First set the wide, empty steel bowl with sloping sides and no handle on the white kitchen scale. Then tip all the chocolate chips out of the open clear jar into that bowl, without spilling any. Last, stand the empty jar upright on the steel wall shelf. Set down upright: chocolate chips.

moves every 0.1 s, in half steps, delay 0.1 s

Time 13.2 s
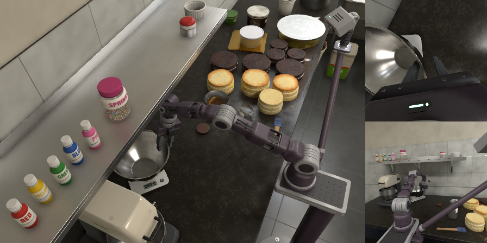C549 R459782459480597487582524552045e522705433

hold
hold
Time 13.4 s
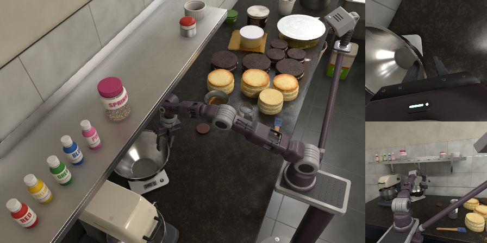C549 R459782459480597487582524552045e522704433

R506470506500500500540
R514440511502500501540
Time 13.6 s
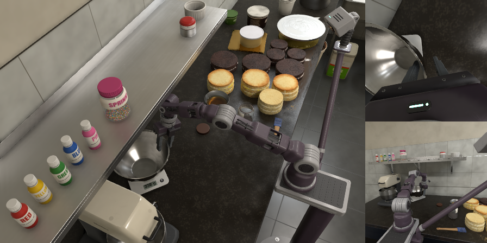C549 R459780459480597487582524552045e522704433

R526424527506504501540
R537428547511506502540
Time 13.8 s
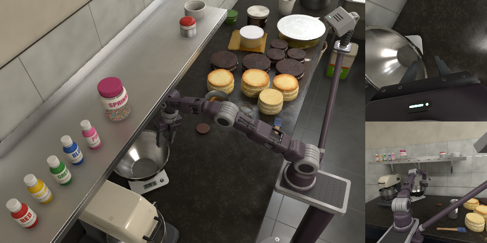C549 R461772462479597489582524552074e525698433

R549450575520512502536
R557478596530516501500e526454483
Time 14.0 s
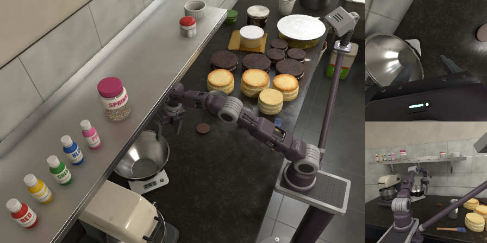C549 R466766469478597496584521550095e529692433

R559502604536518502500e518466478
R562512608537518503500e512474479
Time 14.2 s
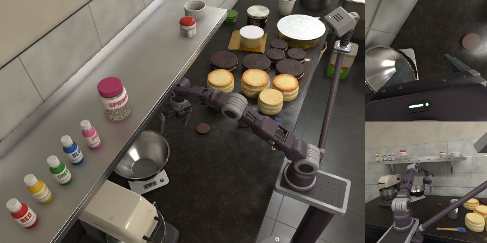C549 R474766483477596513587515546110e531688431

R562514604537518503500
R565514599537518503500
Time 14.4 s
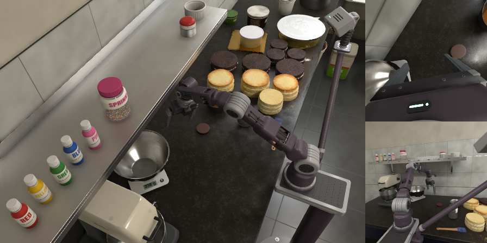C549 R481767494476594526590511542110e532686429

R573512585537518503500
R583510572538520502500
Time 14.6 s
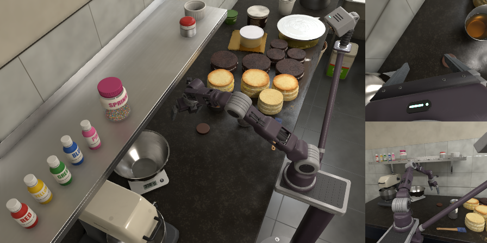C549 R487768500477590536592508539110e533685427

R591508554538520502500
R602506539537520503500
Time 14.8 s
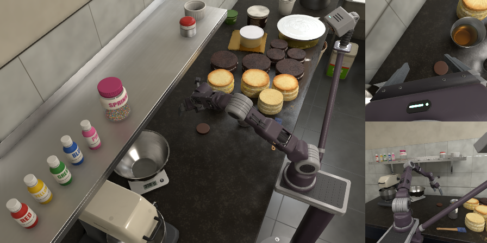C549 R496769506479584549594504533110e532684423

R610502526537520503500
R616500515538520502500
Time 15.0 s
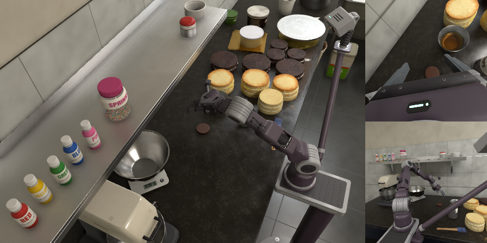C549 R510769509482575564597502525110e532683419

R619498510538520502500
R620498508537520503500
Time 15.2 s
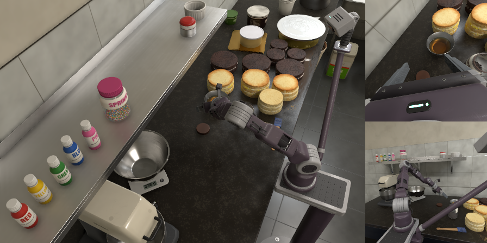C549 R523769510486565575598500519110e531684415

R622498509536520502500
R620498508537520501500
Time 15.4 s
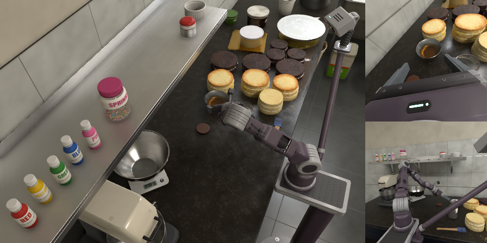C549 R532769511489558581599500514110e529686416

R616496508535518500500
R605496506532516500500
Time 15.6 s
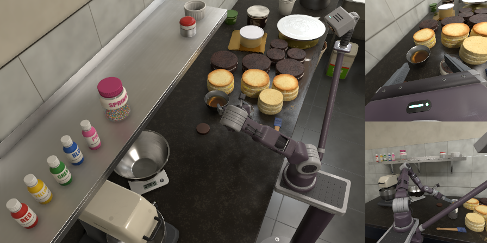C549 R544769512494547588600499507110e526691419

R590498504527516502500
R568498503521512503500
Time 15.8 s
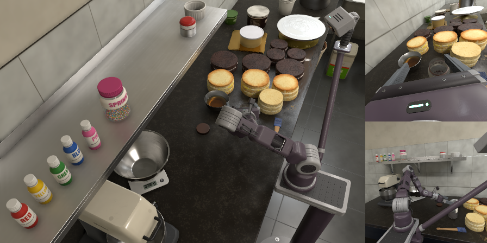C549 R554768512498538593600500502110e523697424

R538498502512506500500
R513500501
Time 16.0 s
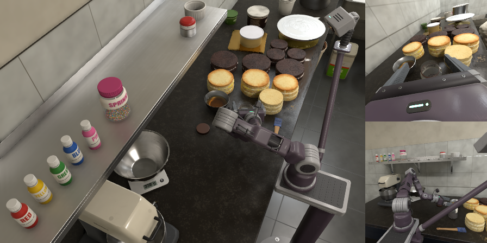C549 R559768512500533594600500500110e521702428

R502500501500502500500
hold
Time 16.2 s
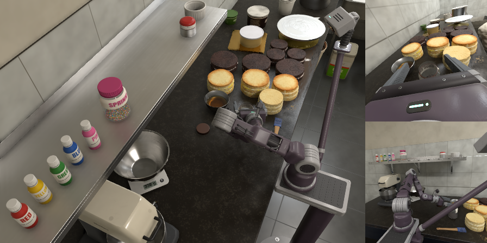C549 R559768512501533594600500499110e521702428

R500500500
R500514504
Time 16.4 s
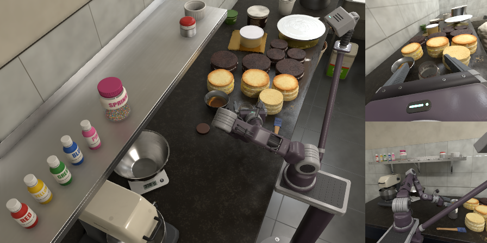C549 R559768512501533594600500499110e521702427

R498538511
R498560515
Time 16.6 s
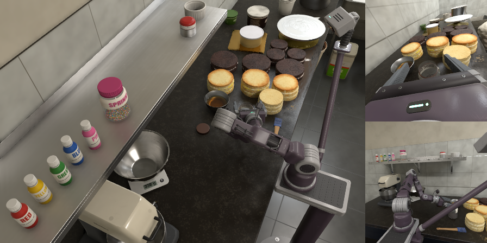C549 R559772513501533594600500499110e520706430

R498572520
R499570525
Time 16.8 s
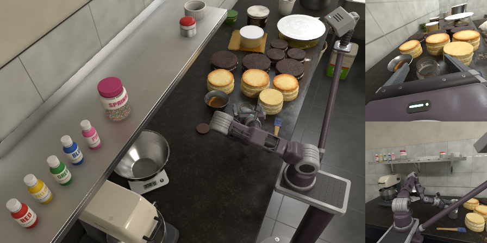C549 R559779516501532595600500499110e518714433

R501554531500500500500
R499536525
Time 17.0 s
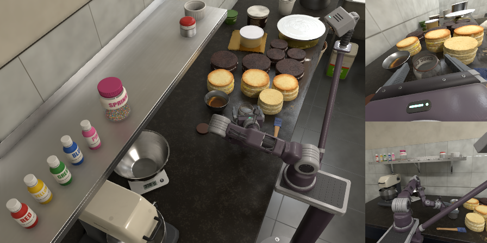C549 R559785519501532595600500499110e518721437

hold
hold
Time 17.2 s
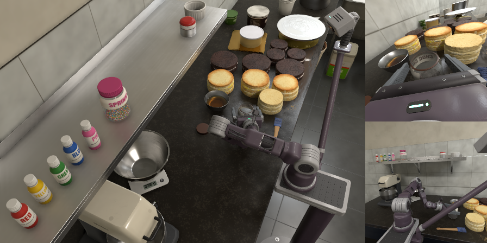C549 R559787520501532595600500499110e518723438

hold
hold
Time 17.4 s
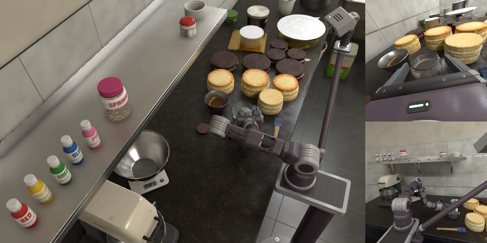C549 R559787520501532595600500499110e518723438

R500500500500500500464
hold
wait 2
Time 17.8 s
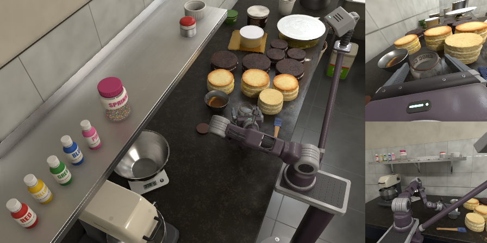C549 R559787520501532595600500499102e518723438

hold
hold
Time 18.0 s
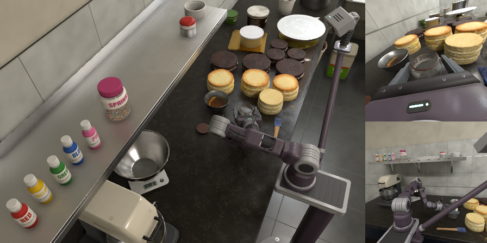C549 R559787520501532595600500499079e518723438

R498496499
R492474493
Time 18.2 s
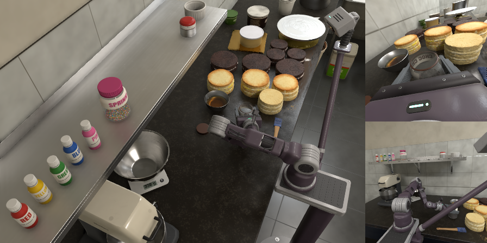C549 R559787520501532595600500499079e518722438

R480448486500498500493
R458436473498492503500
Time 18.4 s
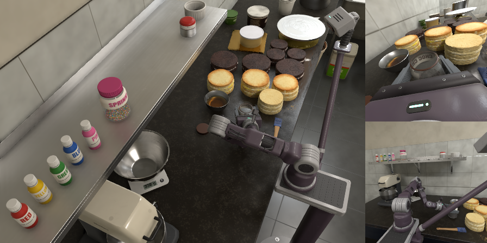C549 R557783519501533595600500499079e518716435

R435434461497486505500
R416442453493478508500
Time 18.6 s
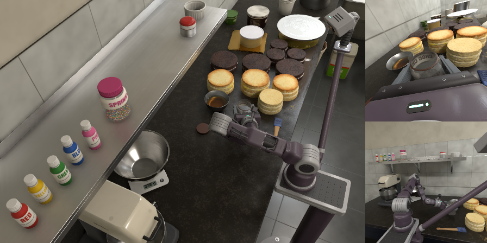C549 R552777516498534594600501502079e520706428

R405454449492472509500
R400462448493468512500
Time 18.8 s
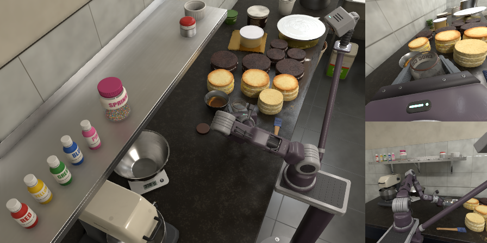C549 R543771511489537592599504510079e523697421

R397464446493468512500
R394464444491466511500e537440450
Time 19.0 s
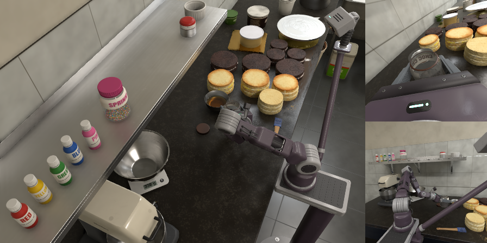C549 R533767505477538589597509521079e526690416

R395464443491466511500e540444456
R396464441491466511500
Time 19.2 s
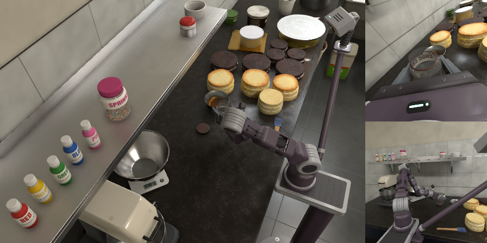C549 R522763499465541585594513532079e530684411

R396464441491468511500
R399466438490468513500
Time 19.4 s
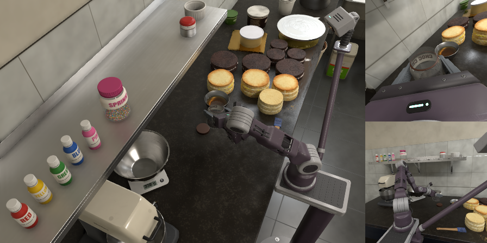C549 R511760493454542579589518542079e535679408

R401466432490466513500
R405468425491466511500
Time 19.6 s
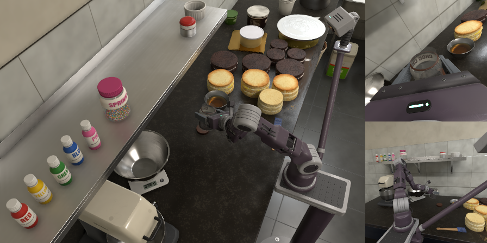C549 R498755485442542569581525553079e540674406

R409470418491466511500
R414472414490466513500
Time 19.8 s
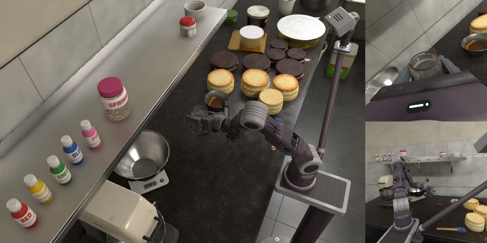C549 R491753478435542563575528560079e543671405

R419474408490466513500
R423474406490468513500
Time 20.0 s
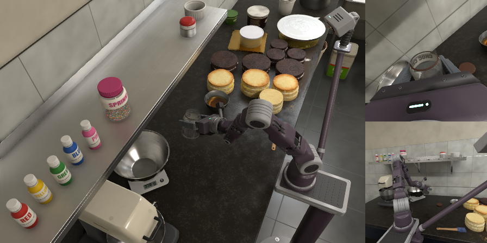C549 R483750470426541553566534567079e546669404

R424476404490468513500e512492491
R426476405489468510500e506496494
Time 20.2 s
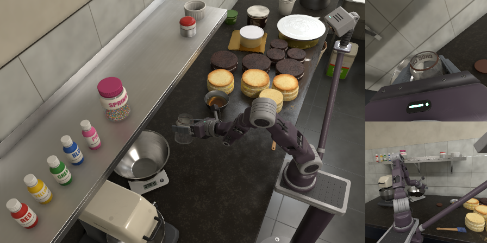C549 R475747460419539543557539572079e548668403

R424476404488466512500
R419480408486470512500
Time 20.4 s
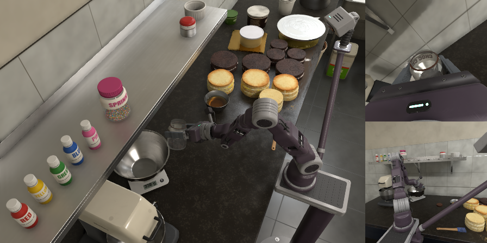C549 R467745450413538532547543577079e548668403

R414486417478476513500
R413494439472486512500
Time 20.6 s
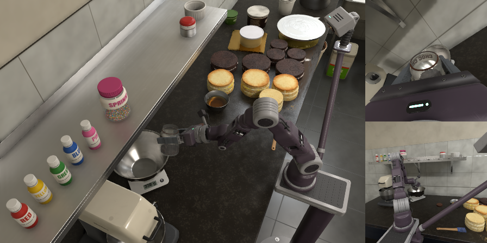C549 R458743440409535521537549579079e547669404

R414502461466494510500
R420512483463504508500
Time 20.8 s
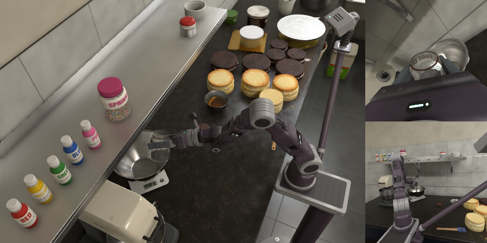C549 R449743435407534514532559574079e543672406

R428516500462510505500
R434518505462512505500
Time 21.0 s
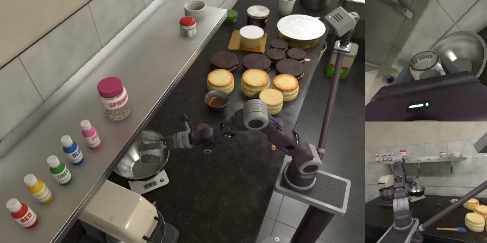C549 R441744433406533511532569565079e539675408

R438518507465512505500
R444518509467512504500
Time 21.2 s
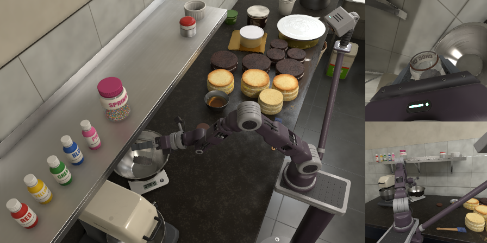C549 R434745434406533511533578554079e535679409

R455516509472510504500
R474510505483506502500
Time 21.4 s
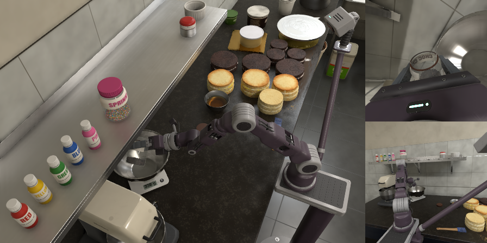C549 R428747435406532511534584542079e532682411

R489506503493502500500
hold
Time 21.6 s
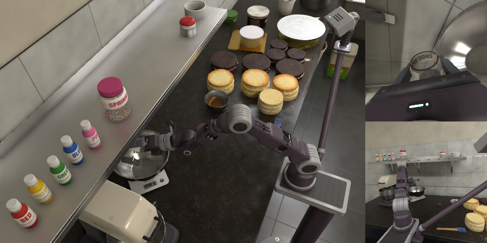C549 R426748435406533511534585539079e531683412

hold
hold
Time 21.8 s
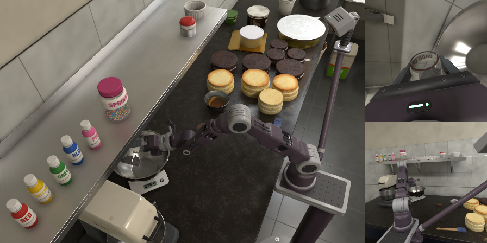C549 R426748435406533511534586539079e531683412

hold
R500502500489504503500e498502499
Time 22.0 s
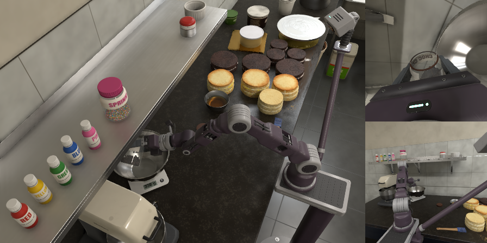C549 R426748435406533511534586539079e531683412

R500504500476508505500e497504505
R500508500469510505500
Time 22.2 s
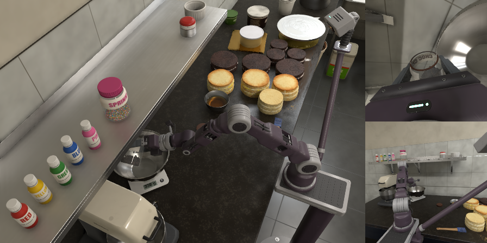C549 R426748435406532511533589531079e531684412

R500508500466510506500
R500508500464512506500
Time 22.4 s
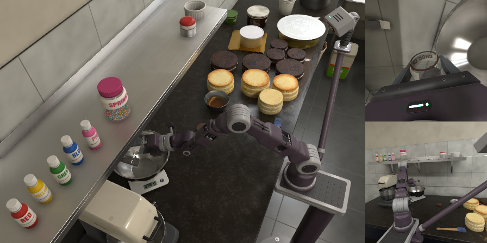C549 R426749435406531511533592522079e531684414

R500508500463512508500
R500506500463512508500
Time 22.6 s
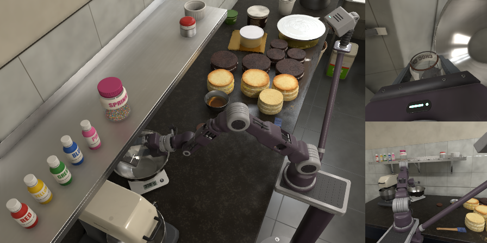C549 R426750435405530511531595508079e530685416

R500504500464510506500
R500502500464510506500
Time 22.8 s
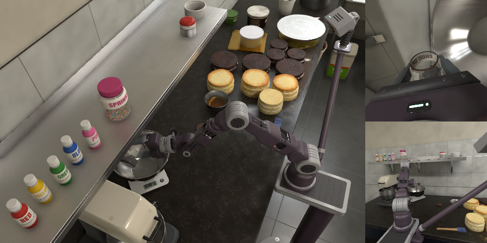C549 R426751435405529511528596490079e530685419

R499500502464510509500
R500500500464510509500
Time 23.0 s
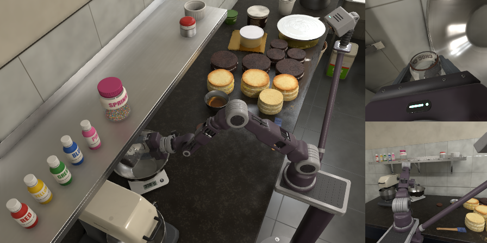C549 R426751435405528511525595480079e530686421

R500500500464508509500
R500500500467508509500
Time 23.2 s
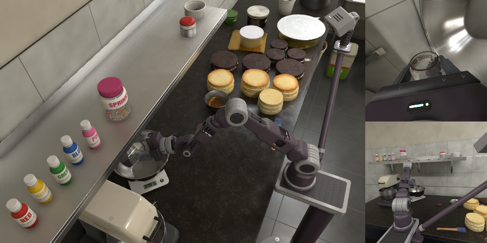C549 R426751435404526511521592467079e530686424

R500500500469508510500
R500498500471506511500
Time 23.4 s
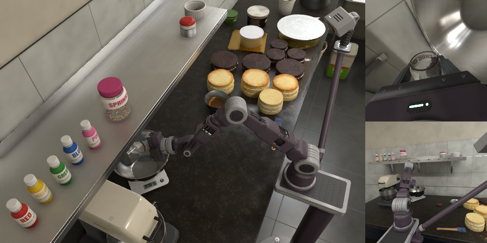C549 R426751435403524511517588456079e530687426

R500498500471506511500
R498500499472506509500e497508512
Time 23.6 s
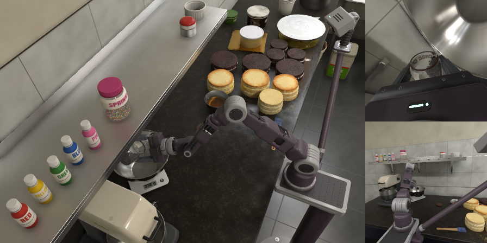C549 R426751435403521510511582443079e530688429

R500498500472506509500
R500498500472504509500
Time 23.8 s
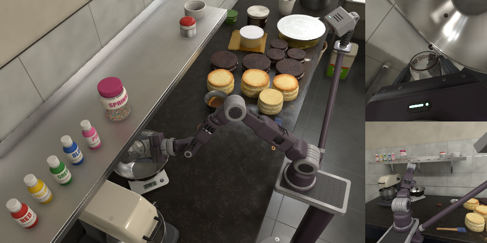C549 R426751435402519511509577437079e530689430

R500498500473504510500
R498498499473504510500
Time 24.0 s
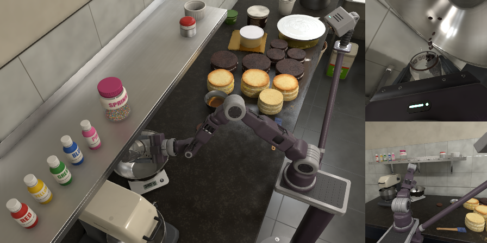C549 R426751435402517510505571429079e530690432

R500498500472504509500
R500498500472504509500
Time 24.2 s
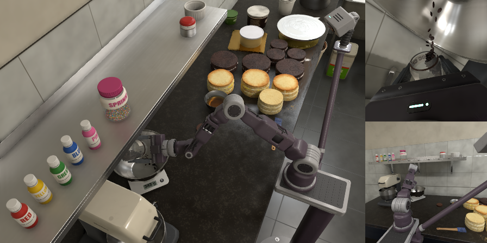C549 R426750435402515510501563422079e529692434

R500498500471504511500
R500498500471504511500
